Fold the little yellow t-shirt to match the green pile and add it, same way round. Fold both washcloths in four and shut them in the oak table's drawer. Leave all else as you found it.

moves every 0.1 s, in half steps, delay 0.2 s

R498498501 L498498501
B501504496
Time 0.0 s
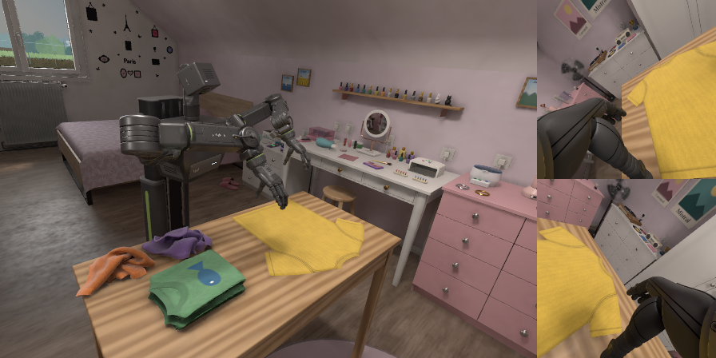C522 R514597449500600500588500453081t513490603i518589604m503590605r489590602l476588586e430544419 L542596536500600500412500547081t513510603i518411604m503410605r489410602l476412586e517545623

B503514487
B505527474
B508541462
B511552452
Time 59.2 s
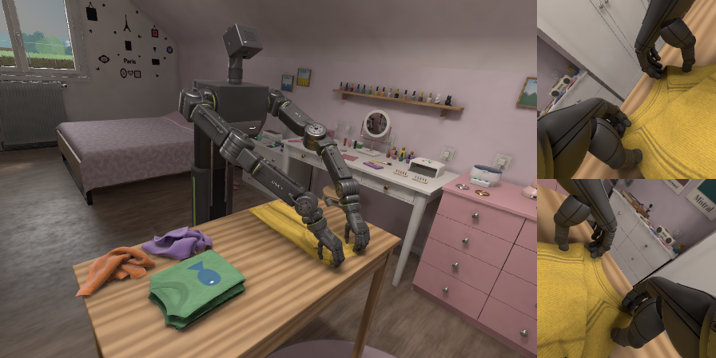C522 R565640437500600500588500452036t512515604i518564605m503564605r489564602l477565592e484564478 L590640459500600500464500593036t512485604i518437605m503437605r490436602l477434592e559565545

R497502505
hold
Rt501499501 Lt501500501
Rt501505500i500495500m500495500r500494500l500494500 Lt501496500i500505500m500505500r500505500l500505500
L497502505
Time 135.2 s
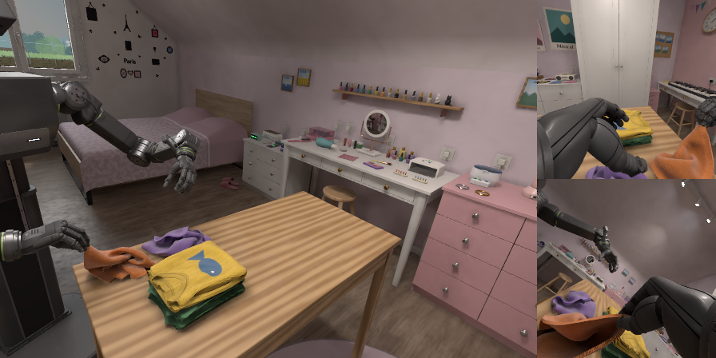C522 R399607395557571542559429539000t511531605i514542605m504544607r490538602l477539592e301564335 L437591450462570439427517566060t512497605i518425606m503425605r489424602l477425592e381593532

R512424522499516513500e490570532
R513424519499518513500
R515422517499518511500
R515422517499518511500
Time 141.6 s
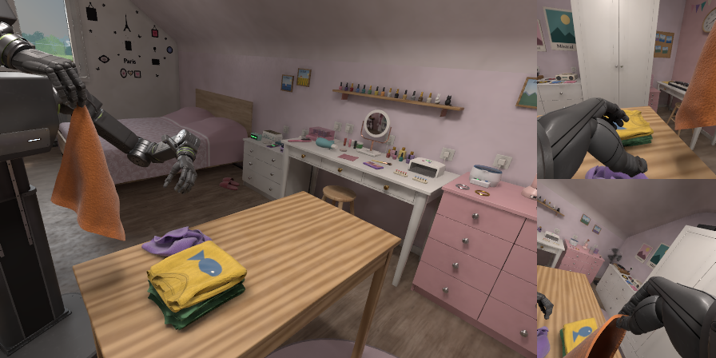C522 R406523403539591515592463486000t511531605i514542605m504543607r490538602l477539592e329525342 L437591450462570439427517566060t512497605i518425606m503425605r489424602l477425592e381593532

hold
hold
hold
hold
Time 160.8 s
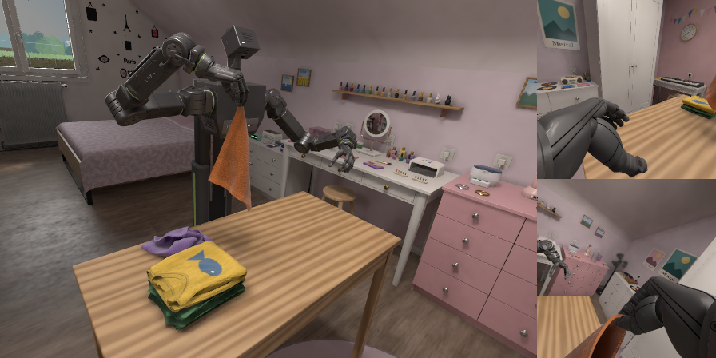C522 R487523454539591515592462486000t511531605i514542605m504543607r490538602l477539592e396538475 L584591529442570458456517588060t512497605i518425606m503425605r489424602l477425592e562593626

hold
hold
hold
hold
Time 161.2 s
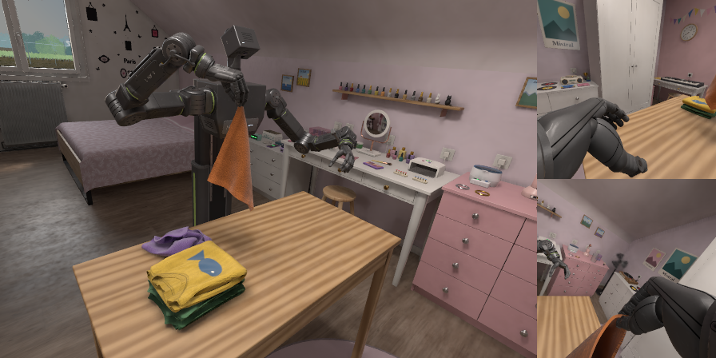C522 R487523454539591515592462486000t511531605i514542605m504543607r490538602l477539592e396538475 L584591529442570458456517588060t512497605i518425606m503425605r489424602l477425592e562593626

hold
hold
hold
hold
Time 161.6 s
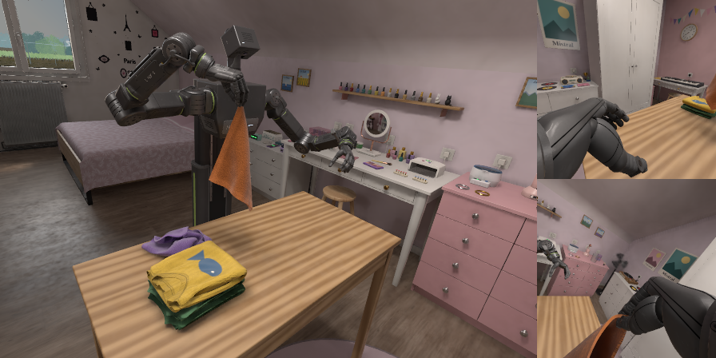C522 R487523454539591515592462486000t511531605i514542605m504543607r490538602l477539592e396538475 L584591529442570458456517588060t512497605i518425606m503425605r489424602l477425592e562593626

R492500510498500501500
R484504519496500501500
R474506528495500503500
R468510534493500504500
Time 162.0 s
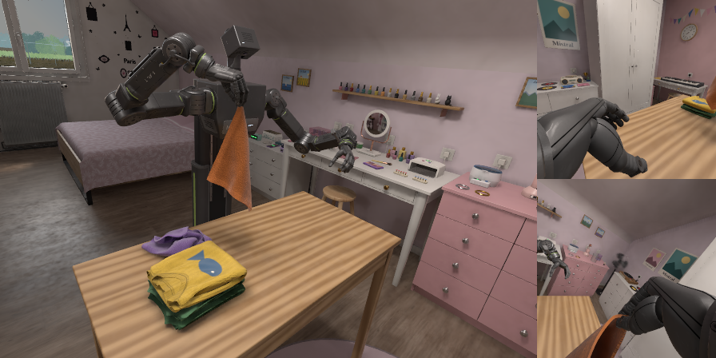C522 R487523454539591515592463486000t511531605i514542605m504543607r490538602l477539592e396538476 L585591529442570458456517588060t512497605i518425606m503425605r489424602l477425592e562593626

R464514537491500505500
R461518541489498505500
R460522544489498505500
R459526546489498505500
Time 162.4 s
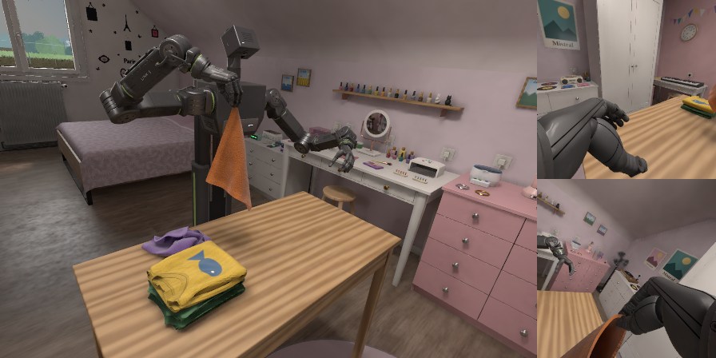C522 R482525459538592511592464487000t511531605i514542605m504543607r490538602l477539592e390537479 L584591529442570458456517588060t512497605i518425606m503425605r489424602l477425592e562593627

R457532547489498505500
R455534549489498505500
R457536549489498505500
R457538549489500507500
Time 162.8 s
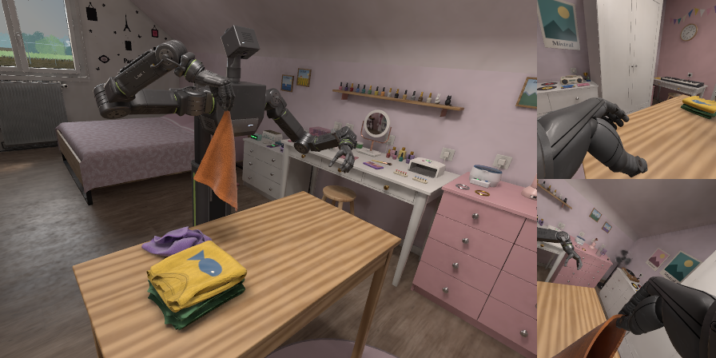C522 R476530465535593505593465490000t511531605i514542605m504543607r490538602l477539592e381536486 L584591529442570458456517588060t512497605i518425606m503425605r489424602l477425592e562593626

R459542548
R461546546495500505500
R464548543497498505500
R465550540497498505500
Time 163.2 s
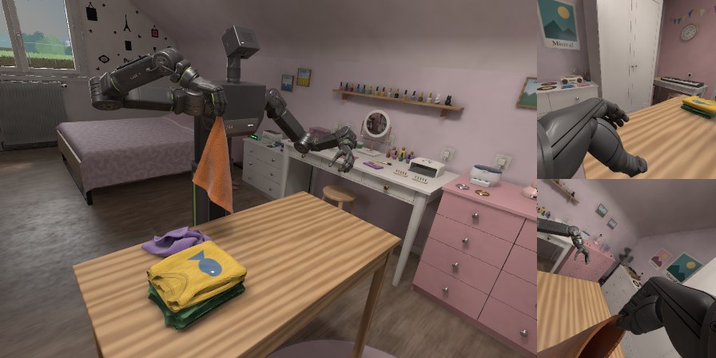C522 R469536472532595500594468492000t511531605i514542605m504543607r490538602l477539592e371532497 L584591529442570458456517588060t512497605i518425606m503425605r489424602l477425592e562593626

R469548537
R472548534497500503500
R477542531
R482538526499500502500
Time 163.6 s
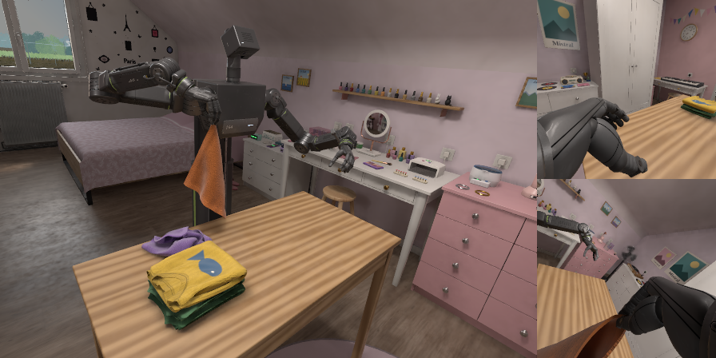C522 R464544479530595499595470493000t511531605i514542605m504543607r490538602l477539592e364529507 L584591529442570458456517588060t512497605i518425606m503425605r489424602l477425592e562593626

R498532517499498502500
R515530508499498504500
R532532502499500504500
R541534499502500506500
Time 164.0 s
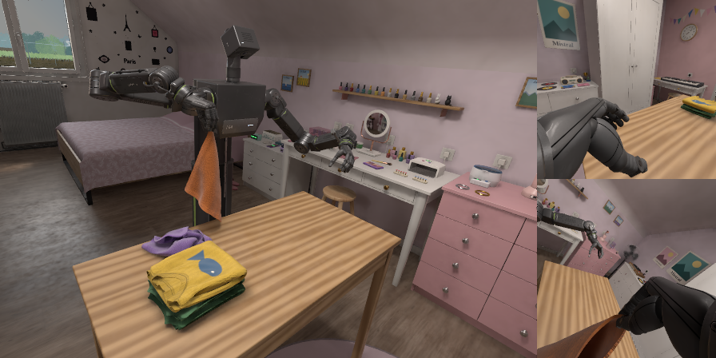C522 R462550482529596498595471494000t511531605i514542605m504543607r490538602l477539592e361528514 L584591529442570458456517588060t512497605i518425606m503425605r489424602l477425592e562593626

R548536500
R552538500499500504500
R556542501499500504500
R560546500500500506500
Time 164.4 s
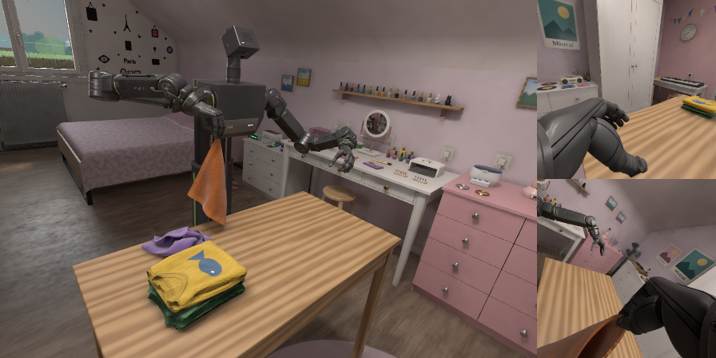C522 R468556482527596499596473494000t511531605i514542605m504543607r490538602l477539592e364528508 L585591529442570458456517588060t512497605i518425606m503425605r489424602l477425592e562593626

R566548499500500506500
R568550498500500506500
R572554499500500506500
R574556499500502506500
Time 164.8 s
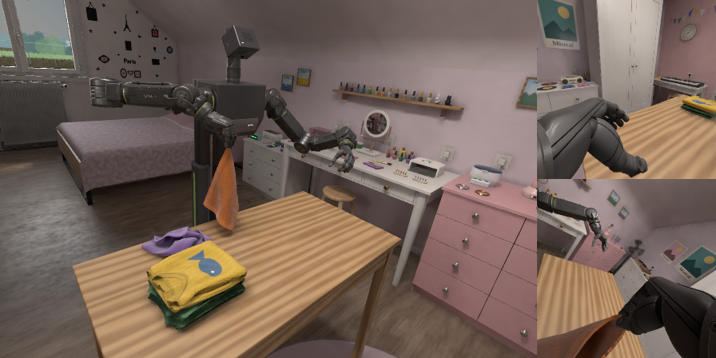C522 R478564481523597499597477494000t511531605i514542605m504543607r490538602l477539592e371531496 L584591529442570458456517588060t512497605i518425606m503425605r489424602l477425592e562593626

R578558498500502508500
R580560497498502509500
R582562498498500509500e595564443
R582564498498500509500
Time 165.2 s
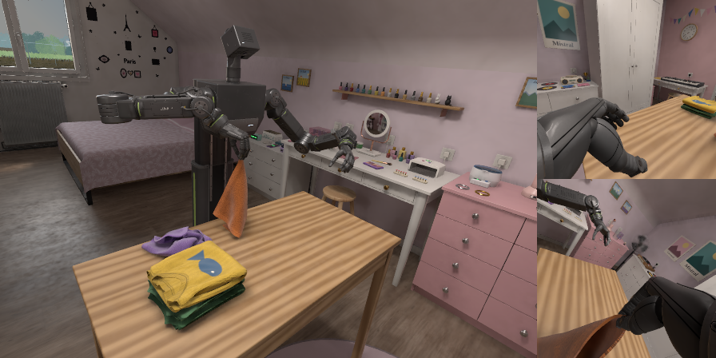C522 R490573480519598499598481494000t511531605i514542605m504543607r490538602l477539592e382541484 L584591529442570458456517588060t512497605i518425606m503425605r489424602l477425592e562593626

R584564498500500508500
R586566497500500508500
R586566497500500508500
R587568499498500509500
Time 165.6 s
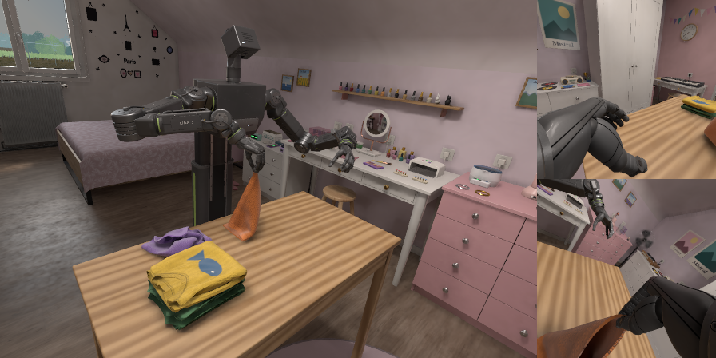C522 R503583479514599500599486494000t511531605i514542605m504543607r490538602l477539592e397551476 L585591529442570458456517588060t512497605i518425606m503425605r489424602l477425592e562593626

R588568497498500509500
R588568497498500509500
R588566497498500509500
R586566497498500509500
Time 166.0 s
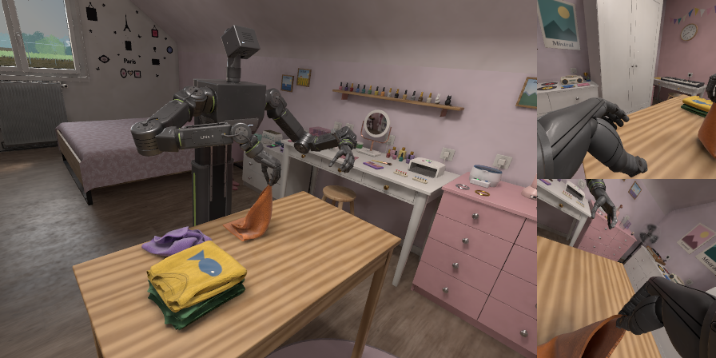C522 R517594479510600500599490494000t511531605i514542605m504543607r490538602l477539592e413560472 L585591529442570458456517588060t512497605i518425606m503425605r489424602l477425592e562593627

R586566496500500506500
R584566496500500506500
R584564496500500506500
R580564497500500508500
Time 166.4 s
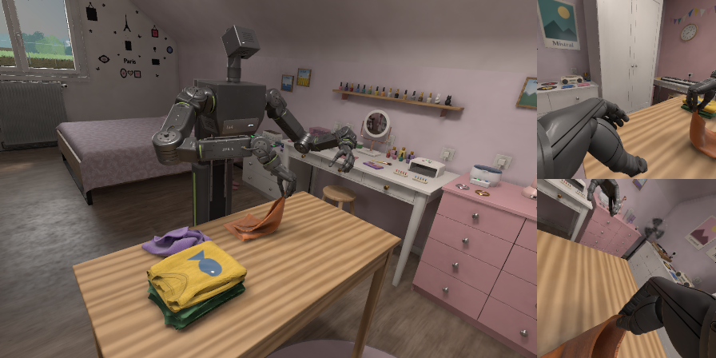C522 R531605478505600500600495494000t511531605i514542605m504543607r490538602l477539592e429566472 L585591529442570458456517588060t512497605i518425606m503425605r489424602l477425592e562593627

R579562495498500509500e593514523
R578560496
R575556494498500507500
R571554495500500506500
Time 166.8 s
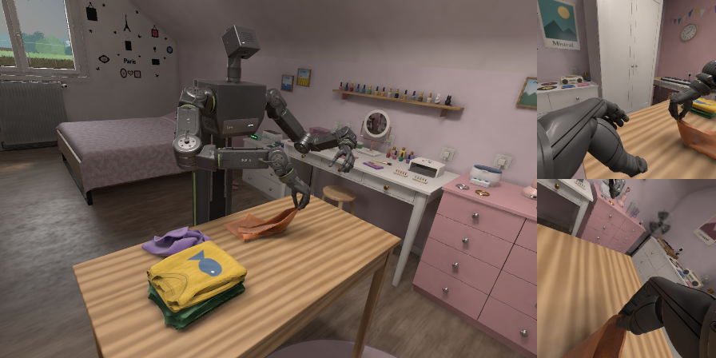C522 R544615477500600500600500494000t511531605i514542605m504543607r490538602l477539592e444571475 L585591529442570458456517588060t512497605i518425606m503425605r489424602l477425592e562593627

R567552494500500506500
R565550495500500506500
R561548494
R557544495499500504500
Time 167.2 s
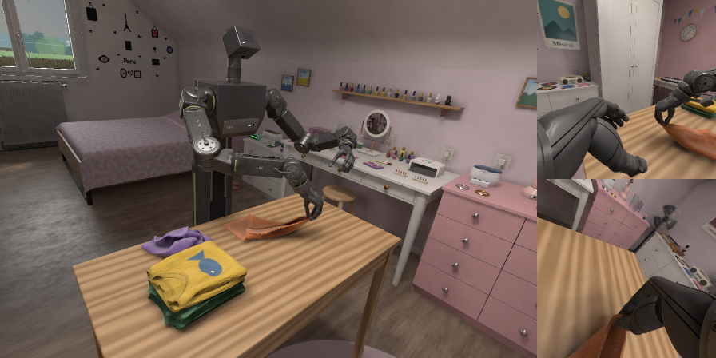C522 R555624477496600501600504494000t511531605i514542605m504543607r490538602l477539592e458572480 L585591529442570458456517588060t512497605i518425606m503425605r489424602l477425592e562593627

R552540494499500504500
R548536495
R543532497499502502500
R534528497499502502500
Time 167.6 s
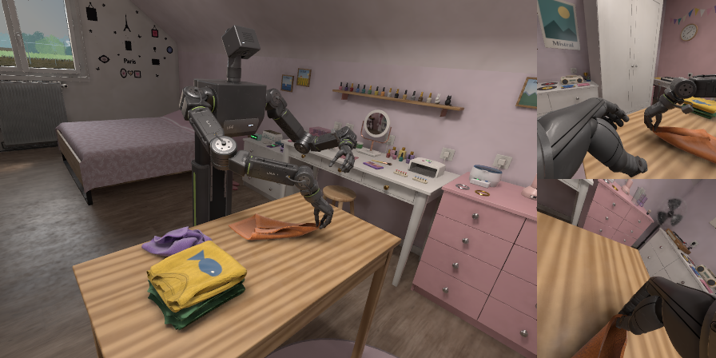C522 R565631476493600501600507494000t511531605i514542605m504543607r490538602l477539592e471573488 L585591529442570458456517588060t512497605i518425606m503425605r489424602l477425592e562593627

R522518498
hold
R502502499498500501500
hold
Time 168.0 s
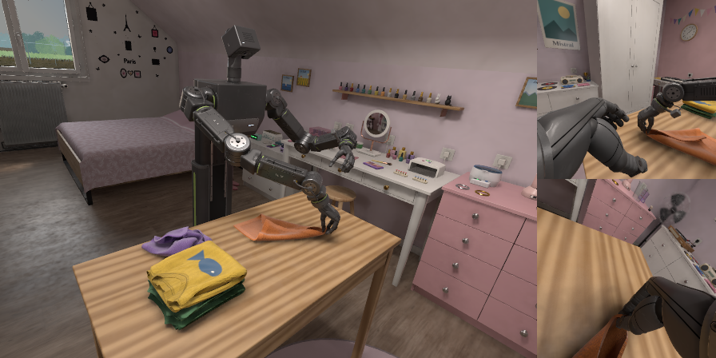C522 R571636475491600501599509494000t511531605i514542605m504543607r490538602l477539592e482571497 L585591530442569458456517588060t512497605i518425606m503425605r489424602l477425592e562593627

hold
hold
hold
hold
hold
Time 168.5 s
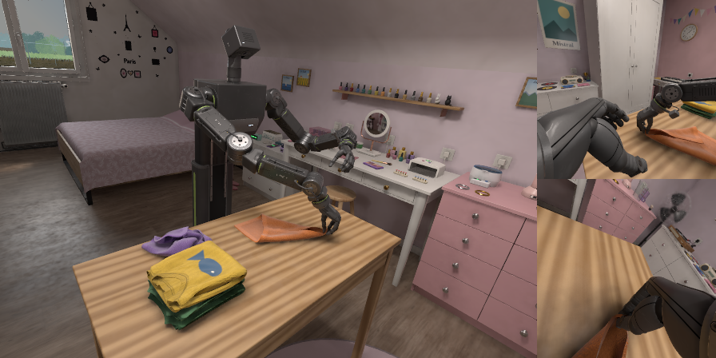C522 R571636475491600500599509494000t511531605i514542605m504543607r490538602l477539592e484571498 L585591529442569458456517588060t512497605i518425606m503425605r489424602l477425592e562593627

R492496500
R490496501
hold
hold
hold
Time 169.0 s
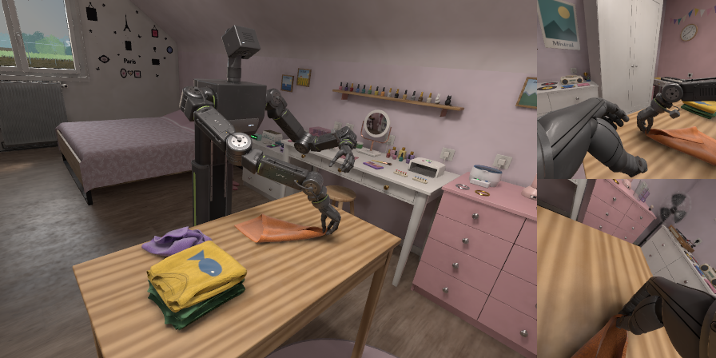C522 R571636475491600500599509494000t511531605i514542605m504543607r490538602l477539592e483571498 L585591530442569458456517588060t512497605i518425606m503425605r489424602l477425592e562593627

hold
R490492501499500498500 L494500500t500496500i500503500m500504500r500505500l500503500
R482484501498500499500e474498472 L492500500501498502500t500495500i500504500m500505500l500504500
R476478502495500497500e460498459 L489502499499498502500m500505500r500505500l499503500
R469472502493500498500 L487502499499496504500t500496500i500504500m500504500r500504500l499500499
